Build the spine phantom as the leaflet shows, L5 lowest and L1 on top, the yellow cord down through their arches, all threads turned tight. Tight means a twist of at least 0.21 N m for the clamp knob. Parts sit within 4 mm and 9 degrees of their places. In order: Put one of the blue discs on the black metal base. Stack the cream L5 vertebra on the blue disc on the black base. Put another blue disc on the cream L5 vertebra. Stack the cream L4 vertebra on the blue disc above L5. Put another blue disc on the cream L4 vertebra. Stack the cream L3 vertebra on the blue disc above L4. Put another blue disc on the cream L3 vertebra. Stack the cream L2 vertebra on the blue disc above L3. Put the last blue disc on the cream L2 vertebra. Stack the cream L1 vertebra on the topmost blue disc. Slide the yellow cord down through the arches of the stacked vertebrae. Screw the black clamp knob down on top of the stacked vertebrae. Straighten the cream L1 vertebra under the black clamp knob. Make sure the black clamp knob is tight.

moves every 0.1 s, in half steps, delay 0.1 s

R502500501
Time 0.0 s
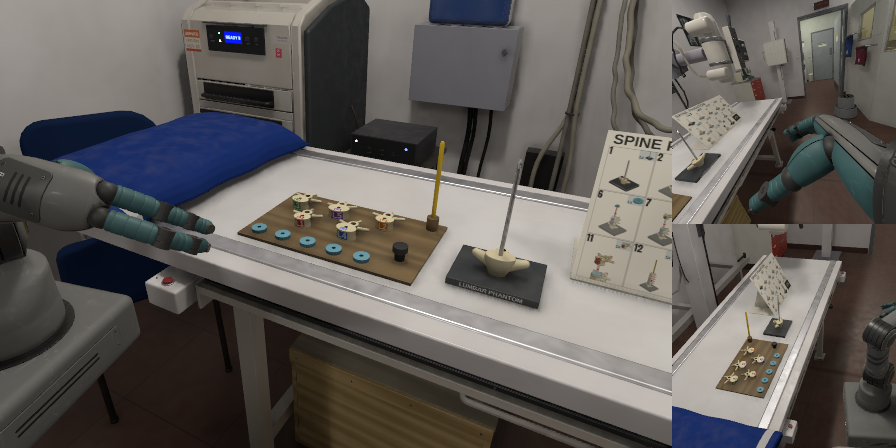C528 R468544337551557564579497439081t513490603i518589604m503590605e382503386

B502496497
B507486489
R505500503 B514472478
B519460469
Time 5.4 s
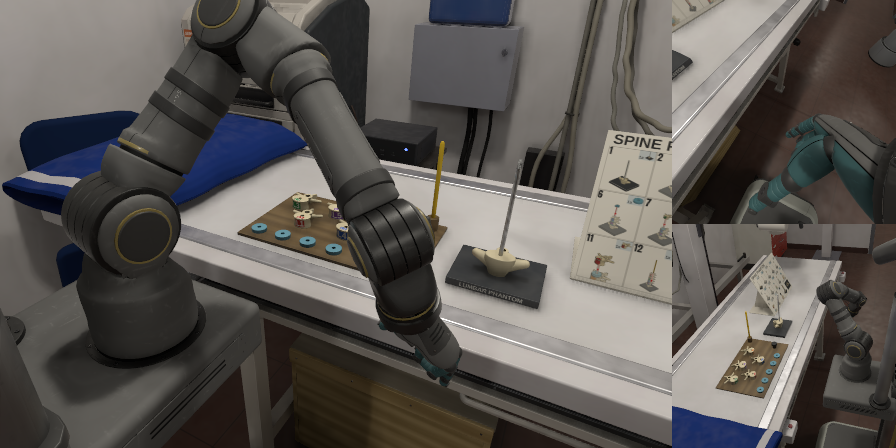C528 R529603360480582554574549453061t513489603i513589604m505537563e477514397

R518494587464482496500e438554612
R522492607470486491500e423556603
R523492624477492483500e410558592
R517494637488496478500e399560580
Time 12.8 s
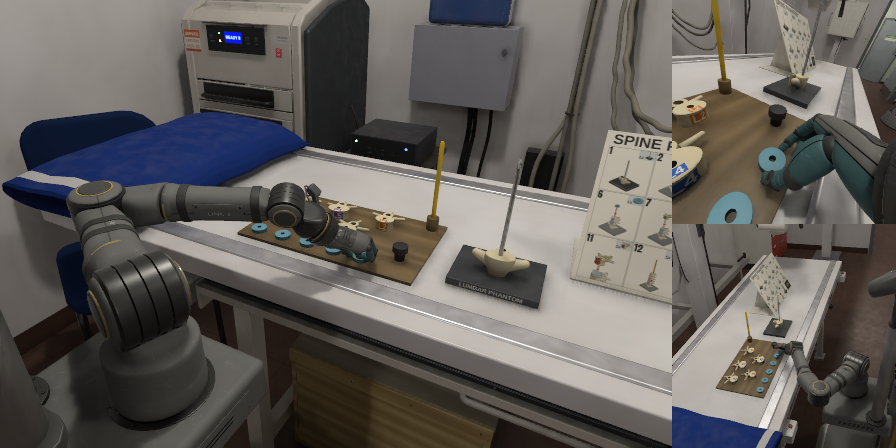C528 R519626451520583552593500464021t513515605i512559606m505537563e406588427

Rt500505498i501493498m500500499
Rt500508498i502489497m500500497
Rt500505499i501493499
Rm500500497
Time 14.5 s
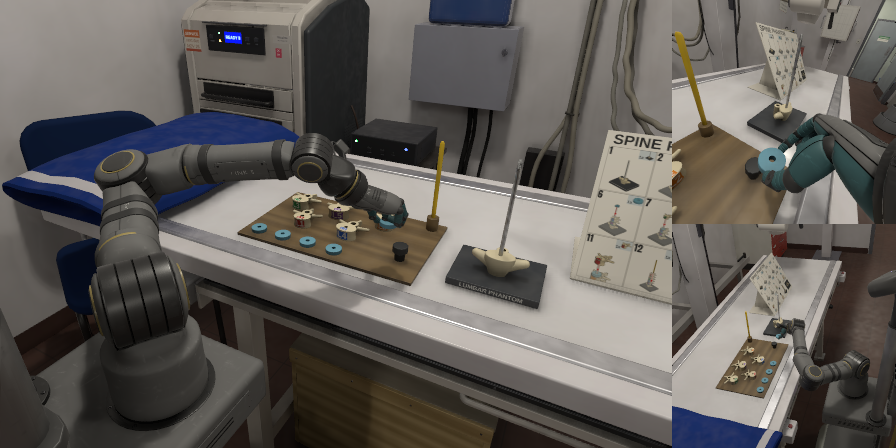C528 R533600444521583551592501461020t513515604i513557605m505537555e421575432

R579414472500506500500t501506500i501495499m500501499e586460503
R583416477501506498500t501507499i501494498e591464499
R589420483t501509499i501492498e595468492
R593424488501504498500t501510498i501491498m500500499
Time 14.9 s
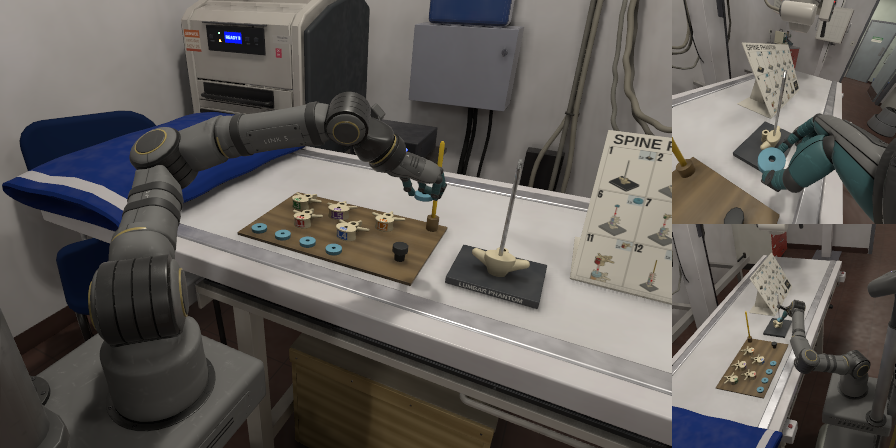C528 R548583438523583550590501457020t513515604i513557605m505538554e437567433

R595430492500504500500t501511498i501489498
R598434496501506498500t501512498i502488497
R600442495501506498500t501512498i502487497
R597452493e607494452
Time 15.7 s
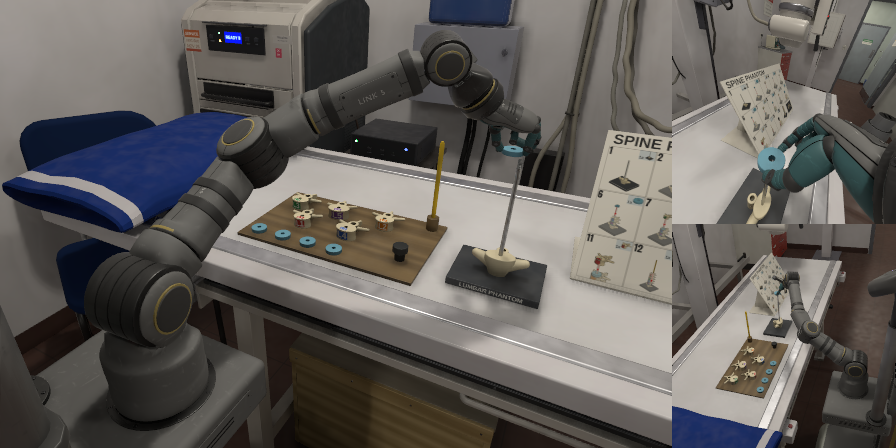C528 R581563435526583548588500453019t514516604i513557605m505538553e475560420

Rt501508499i501492498m500500499
Rt500505500i500495499
Rm500500501
hold
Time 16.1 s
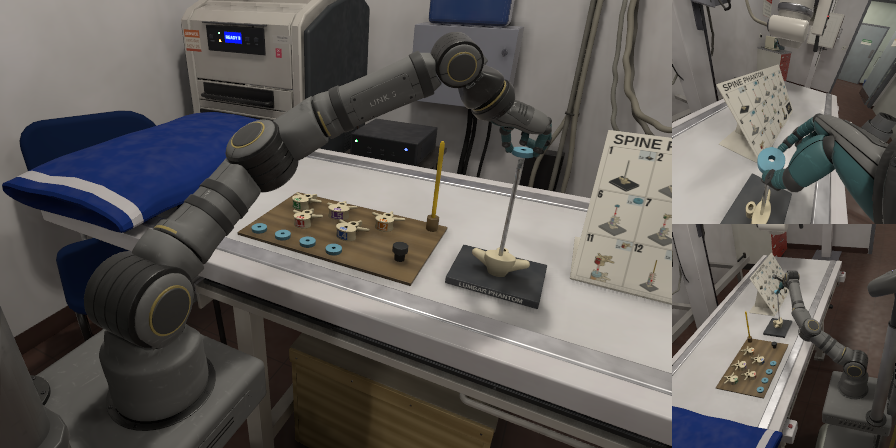C528 R584563435527583549588500452020t514515605i513557605m505538553e477560418

Rt501506499
hold
hold
R500502500
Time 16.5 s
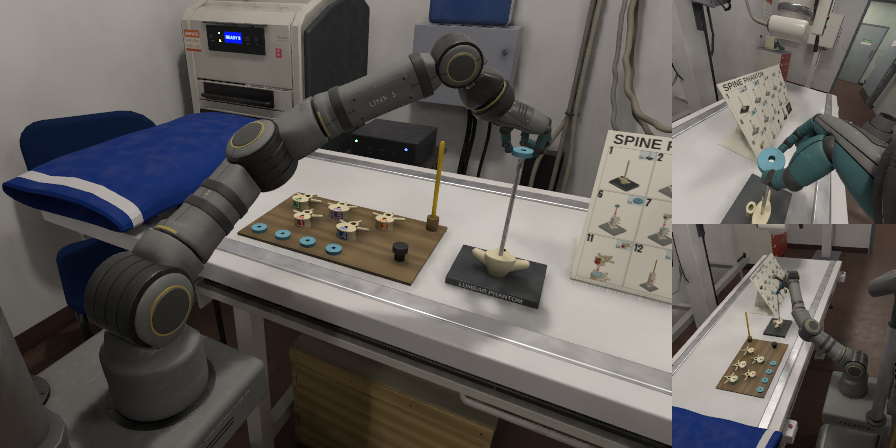C528 R584563435527583549588500452020t514515605i512557605m505538554e477560418

R501504498503500499500
R499508497
R498508499
R499508502
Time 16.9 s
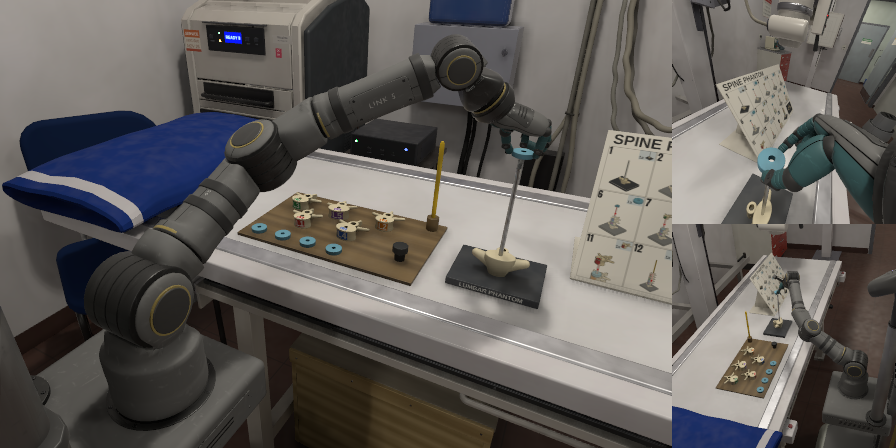C528 R584564434527582550588500452020t514515605i512557605m505538554e477560418

R500508500
R501510498
R501510498
R500506500
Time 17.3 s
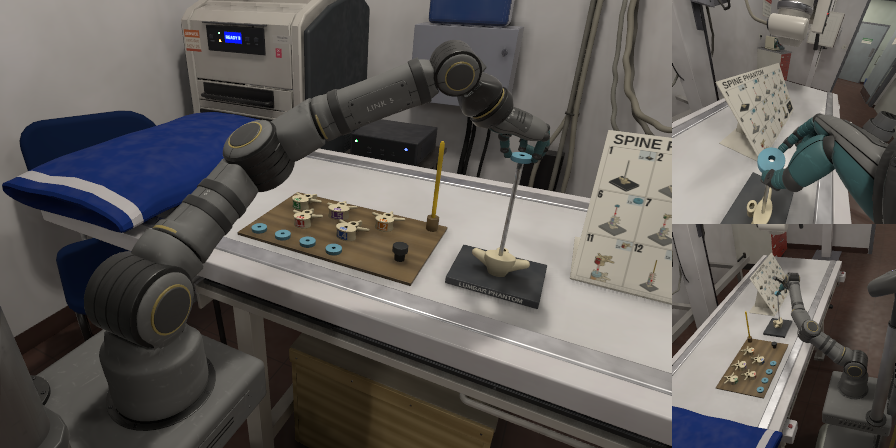C528 R584566434527582550588500452020t514515605i512557605m505538554e476561419

hold
R500500500
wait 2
R500510500t499506499m500500501
R500524500
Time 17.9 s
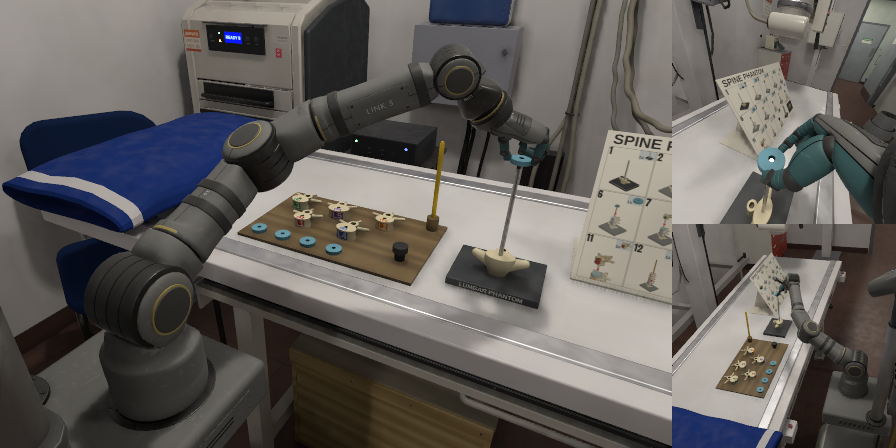C528 R584567434527582550588500452020t514515605i512557605m505538554e476561420

R500548500
R500570500e483528527
R500590500e481536530
R500598500e482538529
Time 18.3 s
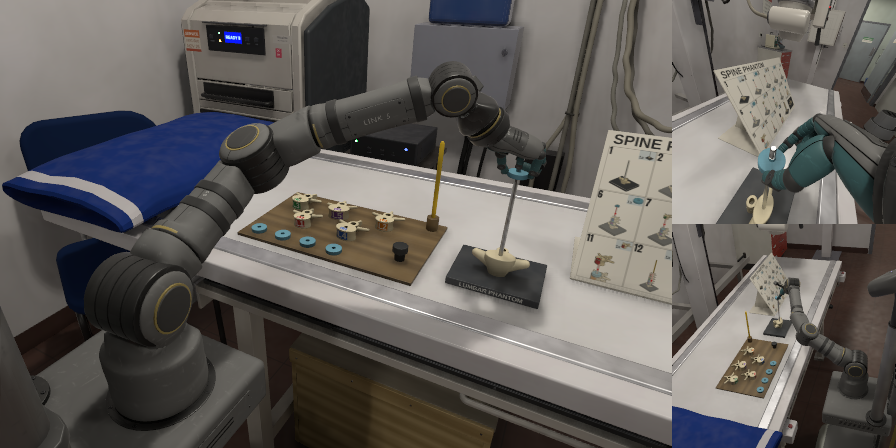C528 R584575434527582550588500452020t513515605i512557605m505538555e473564423

R501604498
R500604500t501506499i501494498
R500604500
R500598500e492536516
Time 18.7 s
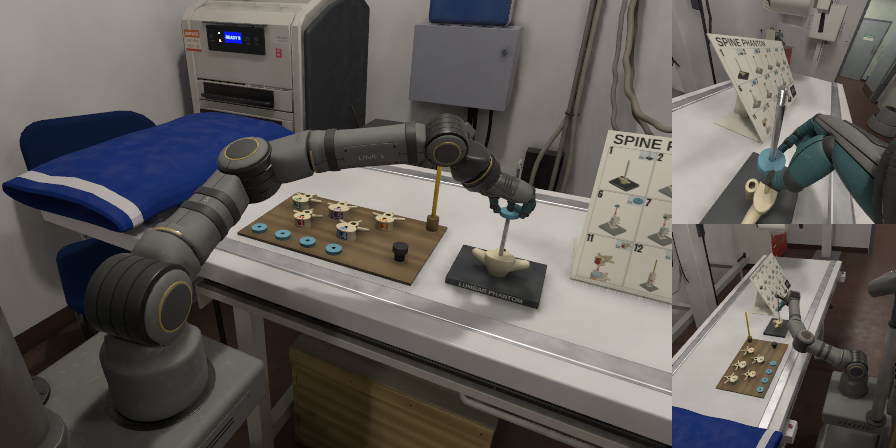C528 R584594434527582550588500452020t513515605i512557605m505538555e470570428

R500582500i501495499e497532512
R500562500e496528510
R500538500
R501522498t500505499
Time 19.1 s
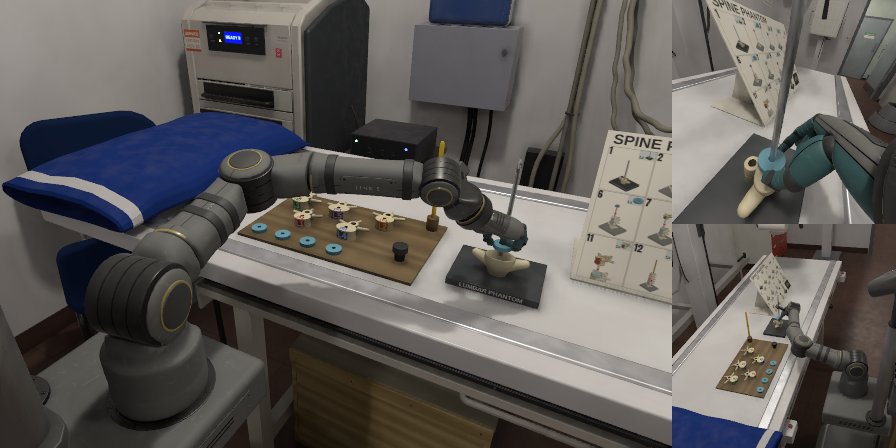C528 R584610434527582550588500452020t513515604i513557605m505538555e469576430

hold
R500502500
hold
hold
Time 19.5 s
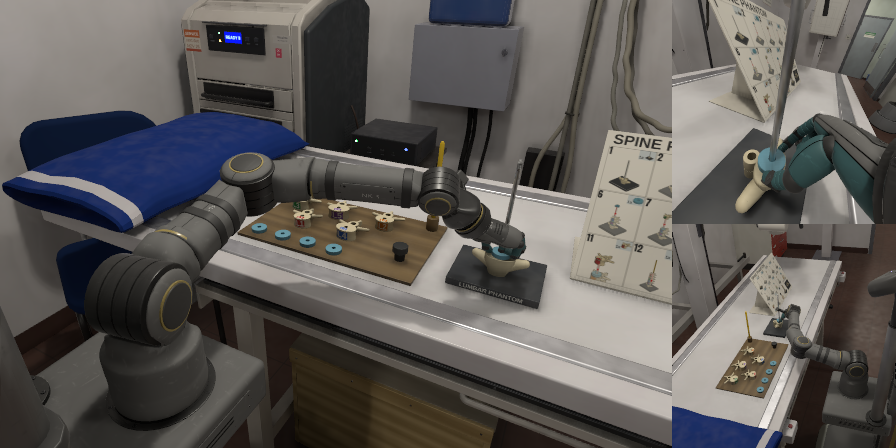C528 R584613434527582550588500452020t513515604i513557605m505538555e469577430

Rt500503500i500497500
Rt500499500i500499500
Ri500501500
Rt500498500i500502500
Rt500498500i500503500
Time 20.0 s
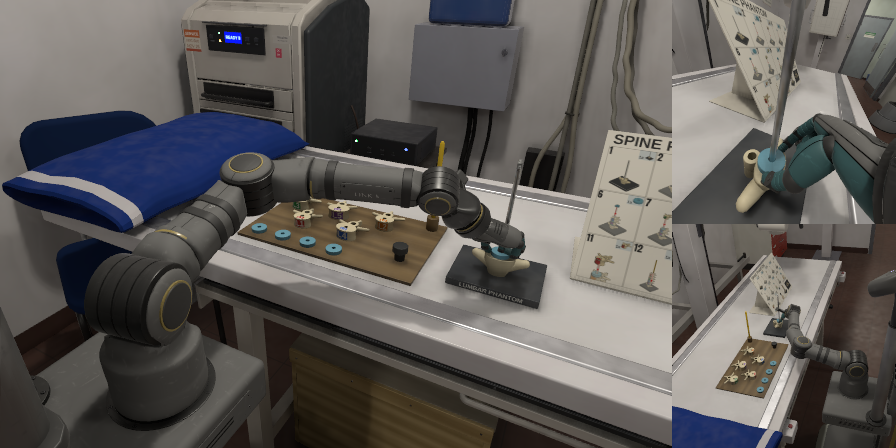C528 R584613434527582550588500452022t513513604i513558605m505538555e469577430

Rt500497500i500504500
Rt500492500i500513500m500499503
Rt500488500i500521499m500500505
Rt500488500i500518500m500500505
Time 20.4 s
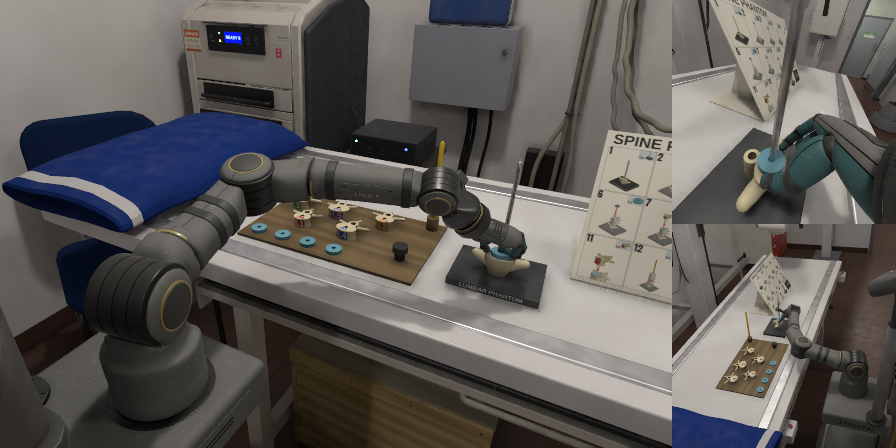C528 R584613434527582550588500452028t513510604i513563605m505537555e469577430

Rt500493500i500509500m500500504
Rm500499503
hold
R497498493m500500501
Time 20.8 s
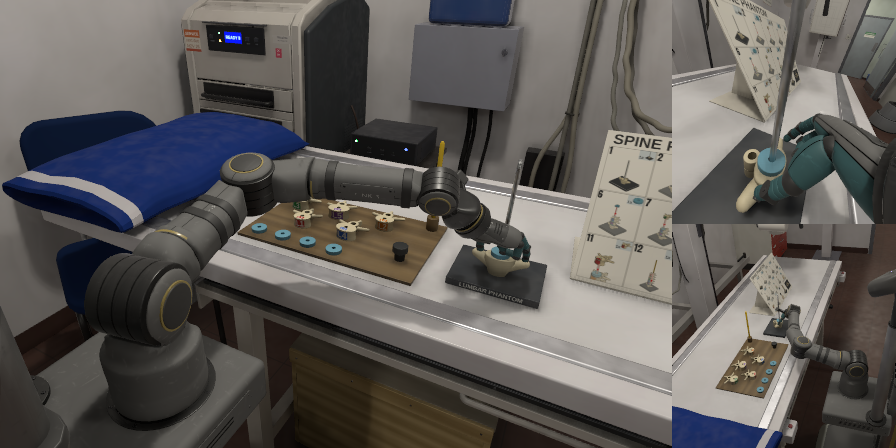C528 R584613434527582550588500452047t513499604i513580605m505536561e469577430

R491496485
R482492469
R471486456
R458484461
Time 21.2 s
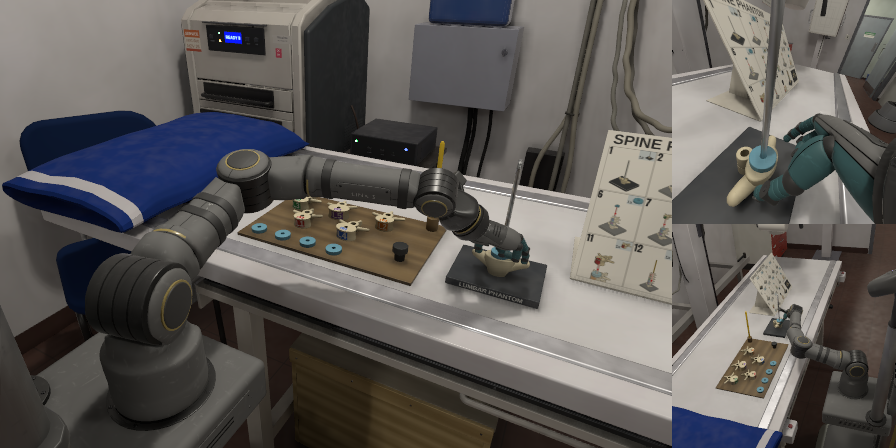C528 R582612431527582550588500452047t513499604i513580605m505537562e468576430

R447488490500498500500e454486513
R438494527500496500500e438496520
R428498556500494500500e425502521
R421500575501494498500e413502518
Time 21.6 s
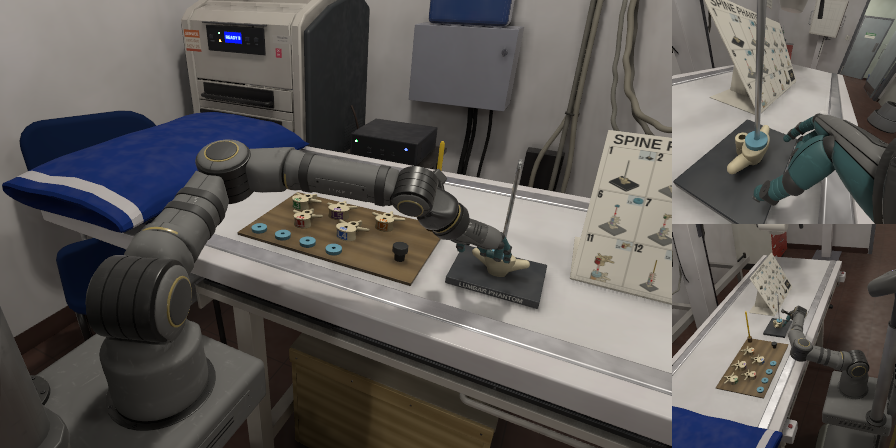C528 R571610430526582551589500454047t513499604i513580605m505537562e460572433

R417502582501494498500e409506513
R416502584502494501500e412508508
R416500584502492501500e415512503
R417500585502492501500e420514499
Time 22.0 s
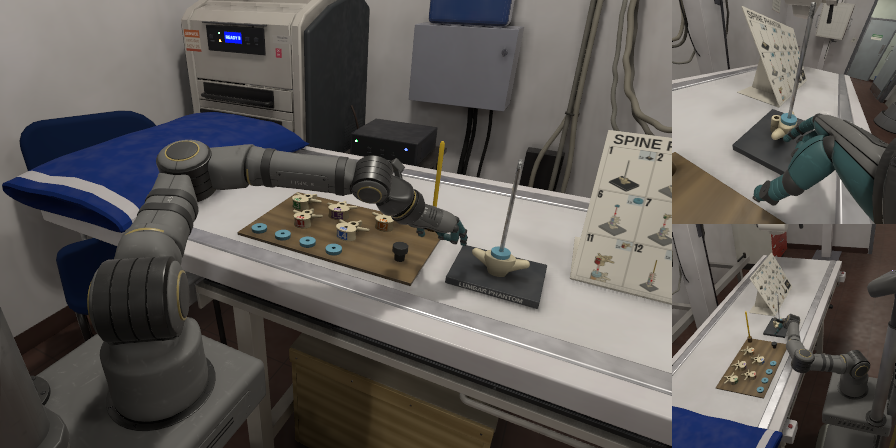C528 R555610446525581552590500457047t513499604i513580605m505537562e443573435

R417500585500492500500e421516494
R417502585500494500500e425518490
R416502584502492501500e429522488
R416502584503492499500
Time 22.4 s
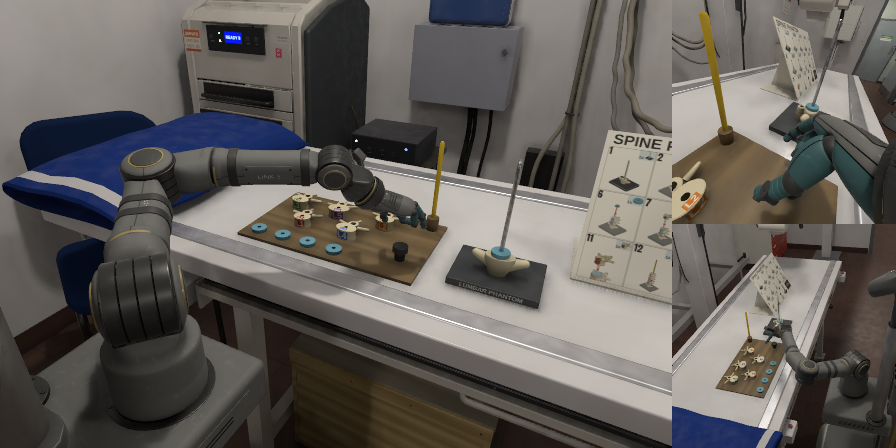C528 R539611462523581554592499462047t513499604i513580605m505537562e427576434

R418500583503492499500
R417500585502494501500e449526484
R417500585502492501500e453532484
R418506583500492500500
